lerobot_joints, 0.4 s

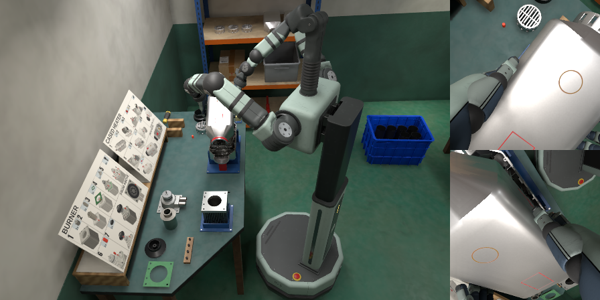R joints 140 22 36 118 10 -12 159, 494 -21 1117, 69 62 -37, -50 4 -86, 26, tips 46 87 62, 23 122 76, 3 131 84, -15 123 80. L joints 129 9 28 81 3 -56 39, 506 24 1108, -63 -57 -53, -60 -9 80, 24, tips 47 -87 63, 23 -119 83, 3 -128 88, -15 -121 83. Torso joints 820. Base. Camera -347 1058 2060, 46 -57 -68, -82 -57 -7
{"right_j1.pos": 140.3, "right_j2.pos": 21.5, "right_j3.pos": 36.2, "right_j4.pos": 117.8, "right_j5.pos": 9.8, "right_j6.pos": -11.6, "right_j7.pos": 158.7, "right_grip.pos": 33, "right_thumb_x.pos": 46.2, "right_thumb_y.pos": 87.5, "right_thumb_z.pos": 62.2, "right_index_x.pos": 23.4, "right_index_y.pos": 122.5, "right_index_z.pos": 76.5, "right_middle_x.pos": 3.5, "right_middle_y.pos": 130.6, "right_middle_z.pos": 83.7, "right_ring_x.pos": -14.9, "right_ring_y.pos": 123.4, "right_ring_z.pos": 80.2, "left_j1.pos": 128.7, "left_j2.pos": 8.7, "left_j3.pos": 28.0, "left_j4.pos": 80.9, "left_j5.pos": 3.0, "left_j6.pos": -55.7, "left_j7.pos": 39.2, "left_grip.pos": 30, "left_thumb_x.pos": 46.9, "left_thumb_y.pos": -86.9, "left_thumb_z.pos": 63.0, "left_index_x.pos": 22.7, "left_index_y.pos": -119.3, "left_index_z.pos": 83.3, "left_middle_x.pos": 3.1, "left_middle_y.pos": -127.5, "left_middle_z.pos": 87.6, "left_ring_x.pos": -14.7, "left_ring_y.pos": -120.9, "left_ring_z.pos": 83.0, "t1.pos": 820.4, "forward.pos": 0.0, "left.pos": 0.0, "turn_left.pos": 0.0}

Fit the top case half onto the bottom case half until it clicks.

{"right_j1.pos": 140.0, "right_j2.pos": 21.5, "right_j3.pos": 36.2, "right_j4.pos": 117.5, "right_j5.pos": 9.5, "right_j6.pos": -10.8, "right_j7.pos": 158.6, "right_grip.pos": 28, "right_thumb_x.pos": 46.8, "right_thumb_y.pos": 86.7, "right_thumb_z.pos": 62.7, "right_index_x.pos": 22.5, "right_index_y.pos": 121.1, "right_index_z.pos": 80.6, "right_middle_x.pos": 3.9, "right_middle_y.pos": 122.9, "right_middle_z.pos": 91.4, "right_ring_x.pos": -14.8, "right_ring_y.pos": 121.6, "right_ring_z.pos": 81.6, "left_j1.pos": 128.3, "left_j2.pos": 8.8, "left_j3.pos": 28.3, "left_j4.pos": 80.8, "left_j5.pos": 2.8, "left_j6.pos": -56.2, "left_j7.pos": 39.2, "left_grip.pos": 25, "left_thumb_x.pos": 46.7, "left_thumb_y.pos": -87.0, "left_thumb_z.pos": 63.0, "left_index_x.pos": 21.6, "left_index_y.pos": -114.8, "left_index_z.pos": 87.1, "left_middle_x.pos": 3.8, "left_middle_y.pos": -128.0, "left_middle_z.pos": 86.1, "left_ring_x.pos": -14.6, "left_ring_y.pos": -121.6, "left_ring_z.pos": 82.0, "t1.pos": 820.5, "forward.pos": -7.0, "left.pos": 1.4, "turn_left.pos": -0.5}
